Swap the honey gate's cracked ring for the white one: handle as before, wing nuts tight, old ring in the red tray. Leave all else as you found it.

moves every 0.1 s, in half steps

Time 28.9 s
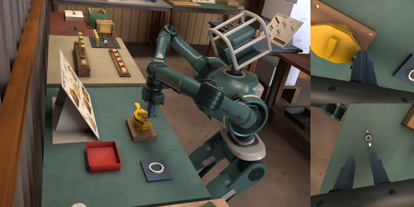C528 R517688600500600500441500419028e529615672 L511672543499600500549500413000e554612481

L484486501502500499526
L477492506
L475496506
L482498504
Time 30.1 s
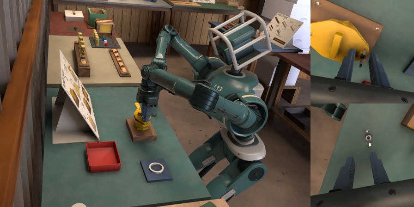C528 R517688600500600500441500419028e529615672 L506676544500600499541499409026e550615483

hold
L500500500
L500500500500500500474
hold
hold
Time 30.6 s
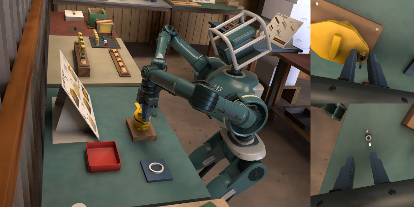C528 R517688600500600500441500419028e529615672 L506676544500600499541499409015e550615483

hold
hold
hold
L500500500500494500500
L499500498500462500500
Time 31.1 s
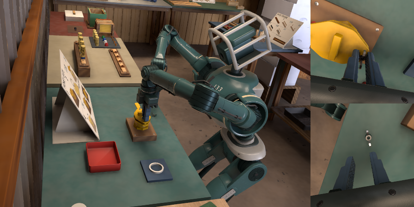C528 R517688600500600500441500419028e529615672 L506676544500600500542500409013e550615483

L499500498500428500500e507480508
L499498498498410501500
L499498498498406501500
L499498498498406501500
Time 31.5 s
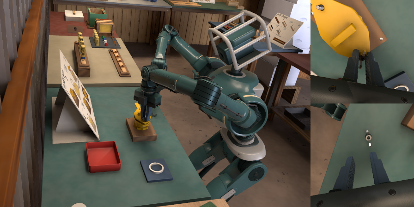C528 R517688600500600500441500419028e529615672 L506676544500600500586500449013e552611485

L499498498498406501500e511474513
L499498498498406501500
L499498498498408501500
L499498498498408501500e512472517
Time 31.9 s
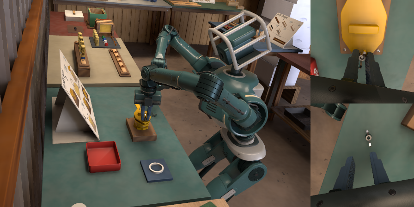C528 R517688600500600500441500419028e529615672 L506676544500600500600500507013e554606487

L499496498498412501500
L500492500498444501500
L500488500500480500500
L502482499
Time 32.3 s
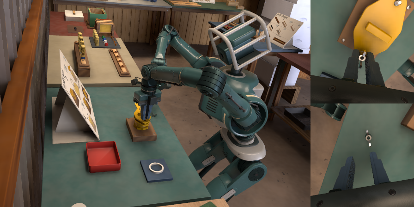C528 R517688599500600500441500419028e529615672 L506675544500600500583500555013e556602490

L502478499
L500484500
hold
hold
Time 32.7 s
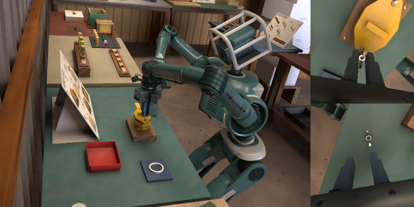C528 R517688600500600500441500419028e529615672 L506671543500600500583500555013e556601489

hold
R500476500 L515494482500484500500
R499450498500496500500 L535488461500468500500
R497428492500484500500 L553490438500454500500e562478454
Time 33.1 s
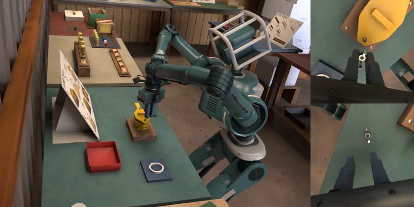C528 R517681599500600500443500418028e530613673 L511670538499600500574500567013e560600486

R495420485500470500500 L565496423499444498500e571492436
R488432458500456500500 L570506419499440498500e567522416
R481454431500448500500 L569520422499442498500e561542412
R474478416500444500500 L552550436497454499500e538556426
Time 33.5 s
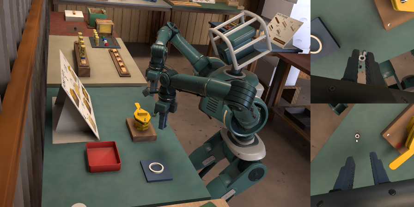C528 R514668588500600500473500404028e529609665 L525673521500600500539500592013e575603470

R472492412501444502500 L538578456497466499500e516564442
R472500412501444502500 L520594477499482498500e492562463
R474502410500446500500 L508596491e478558478
R472502410498452501500 L502576499e476550485
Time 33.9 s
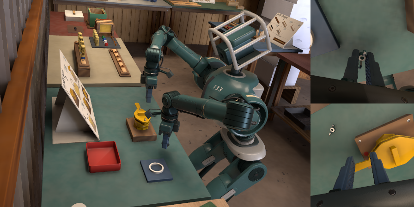C528 R508668569501600501513500401028e522610646 L529692517501600500529500596013e575616461

R473500414498462501500 L501552502e482534491
R479498425498478501500 L500534500
R483502444 L500526500500500500515
R490502470 L500514500
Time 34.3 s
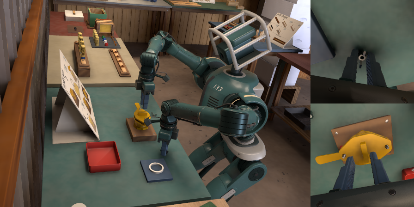C528 R504668555501600500527500404028e519613630 L529700517501600500529500596021e572621460

R496500489
hold
hold
hold
R498522501501500502500
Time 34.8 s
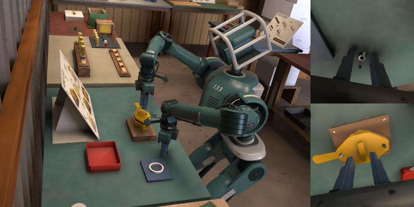C528 R504668554500600500527499404028e519613628 L529700517501600500529500596028e571622460

R498542501
R498546501
R500538500
R500522500
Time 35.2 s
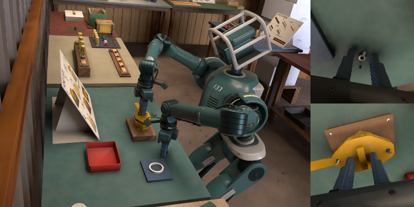C528 R504676554500600500527500404028e518617628 L529700517501600500529500596028e571622459

hold
hold
R501500502500500500472
hold
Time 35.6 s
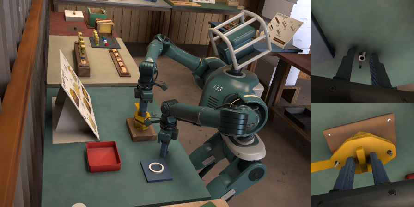C528 R504677554500600500527500404027e517617629 L529700517501600500529500596028e571622459

hold
hold
hold
hold
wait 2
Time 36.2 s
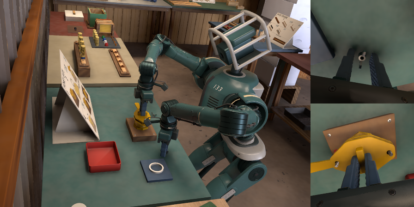C528 R504677554500600500527500404011e517617629 L529700517501600500529500596028e571622459

R500490500502500499500 L500472500499500503500
R500480500 L500442500499502503540
R500470500 L501416502501504502540
R501464502e511480501 L497404503500508500540
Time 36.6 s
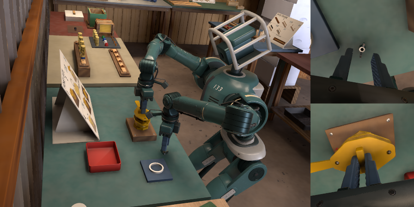C528 R504675554500600501527501404011e518616628 L529691517499600499530501596034e575618459

R498466520e510480518 L488402515500512500500
R494474544e505486540 L477412533499514498500
R487486574e503494571 L462436557499514498500
R484496596e503500590 L448466577500514500500e438462567
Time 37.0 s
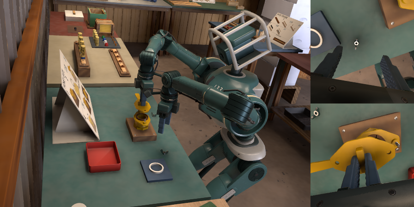C528 R503668561500600500527501404011e519613637 L526671522499600500538501593069e572610466

R483500605e507506597 L443488587500514500500
R483498605e513508595 L441498588500514500500
R483500605e520510590 L441502588500512500500
R484500603 L441502588501510502500
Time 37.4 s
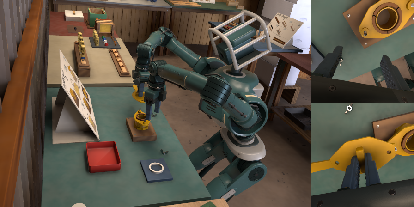C528 R499668583499600500527500404011e522614658 L513669540500600499547501588070e557606483

R486500589 L450502576
R490498571 L460500558
R494500540 L477500531
hold
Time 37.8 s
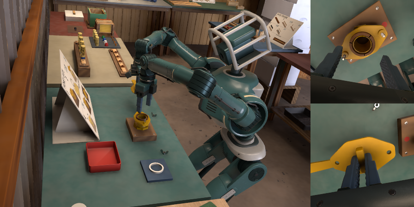C528 R496668601500600500527500404011e526618670 L504669555500600499550501586070e548607495

hold
hold
L499518498
L499534498502500499500
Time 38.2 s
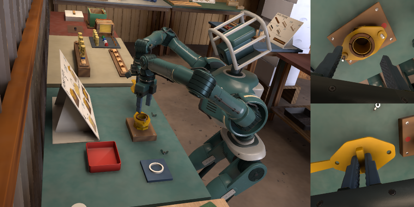C528 R496668601500600501527501404011e526618670 L503670555499600500550501587070e548608495

L499542498
R500498500 L497540499
L499536498
L500530500
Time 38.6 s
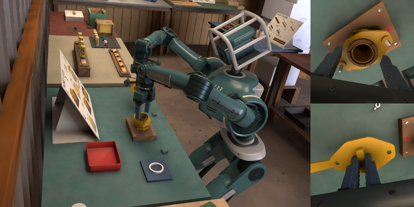C528 R496668601500600501527501404011e526618670 L503679555500600500550500587070e546612494

L500516500
hold
R500500500
L500500500500500500460
L500500500500500500460
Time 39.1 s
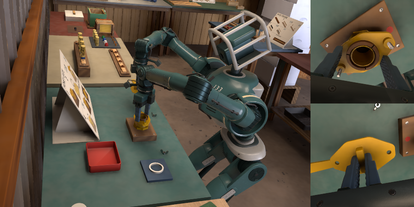C528 R496668601500600501527501404011e526618670 L503681555500600501550500587068e546612494

L500500500500500500460
L500500500500500500460
L500500500500500500490
L500500500500500500490
L500500500500500500490
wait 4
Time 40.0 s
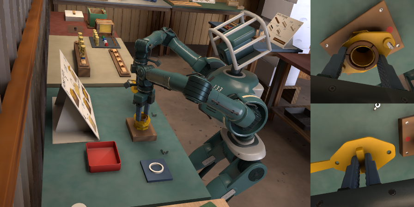C528 R496668601500600501527501404011e526618670 L503681555500600501550500587056e546612494

L500488500497500499500
L500476500
L500464500
L499458496e511480502
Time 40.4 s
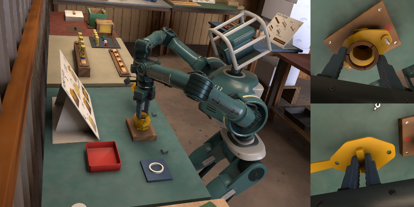C528 R496668601500600501527501404011e526618670 L503675555500600499550500587056e546611495

L490462484
L478472467
L464484443
L454494425
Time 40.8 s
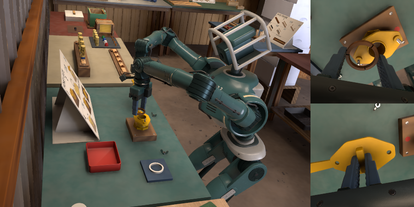C528 R496668601500600501527501404011e526618670 L497670546500600500550500587056e548610492

L448498416
L448500414
L446502415
L445500413
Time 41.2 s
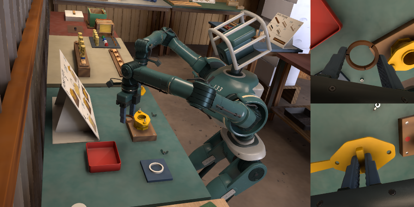C528 R496668601500600501527501404011e526618670 L487670530501600500550500587056e548614486

L448500414
L448500416
L448502416
L447508417
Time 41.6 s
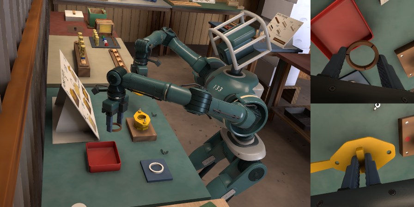C528 R496668601500600501527501404011e526618670 L474670509501600500550500587056e546619486

L451524424
L459540436
L476552460
L491554486
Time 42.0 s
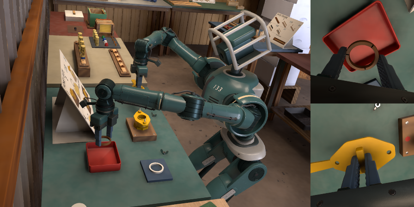C528 R496668601500600501527501404011e526618670 L467679497501600500550500587056e542627488

L499536498
hold
L501500502
hold
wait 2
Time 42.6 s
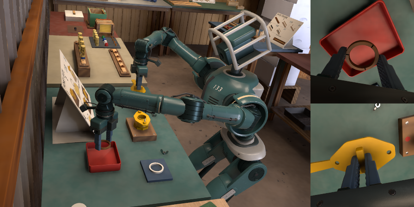C528 R496668601500600501527501404011e526618670 L467682497500600499550500587056e542629487

L501520502e503502497
L501540502503500501500e500506494
L502556499e498520488
L502558499e498526488
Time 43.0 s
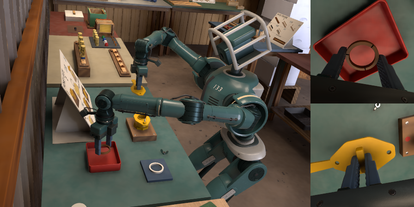C528 R496668601500600501527501404011e526618670 L468689498500600500550500587056e542631486

L500546500e494520496
L500532500
L500524500
L500522500500500500510
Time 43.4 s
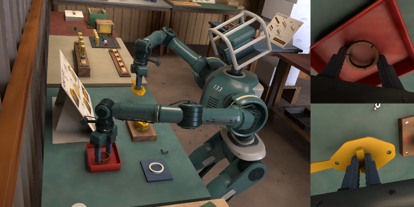C528 R496668601500600501527501404011e526618670 L468697498500600500550500587056e541634485

L500512500
hold
hold
L500502500
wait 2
L500484500499500498500
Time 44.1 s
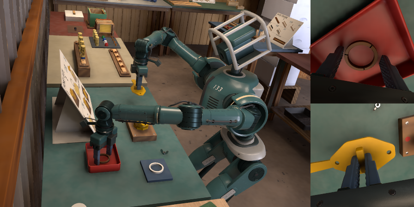C528 R496668601500600501527501404011e526618670 L467698498500600500550500587066e541635485

L500466500
L498448501
L502444499
L518454498
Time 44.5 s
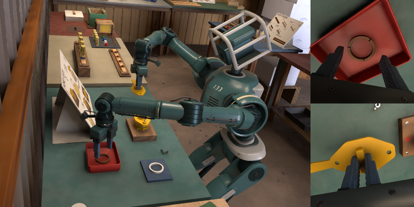C528 R496668601500600501527501404011e526618670 L467691498500600500550500587066e542631486

L538470494500500500506
L565482486
L585492482
L595498481
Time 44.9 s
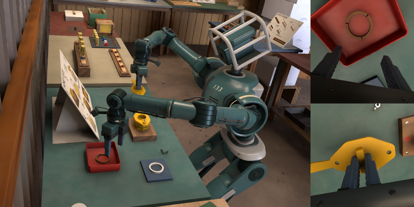C528 R496668601500600501527501404011e526618670 L480685495500600500550500587072e552625474

L597500482e577484434
L599500481501500497500e579486441
L597500482
L597500482
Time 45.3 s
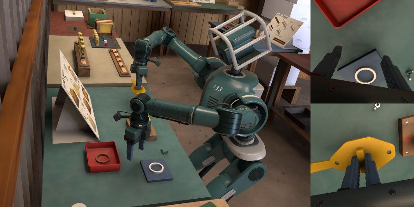C528 R496668601500600501527501404011e526618670 L501684491500600500550500586072e570623460

L593500481
L582500485
L565500486
L537500492
